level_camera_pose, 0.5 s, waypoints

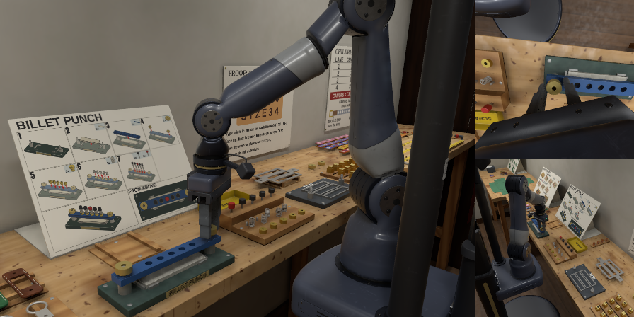R -46 343 743, 0 100 -1, -33 -1 -94, 35. Base. Camera 413, 1 26 97, 100 -3 0
R488586436500600499467499406035 B500500500

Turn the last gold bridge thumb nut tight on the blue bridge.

R488586436500600500569500428035
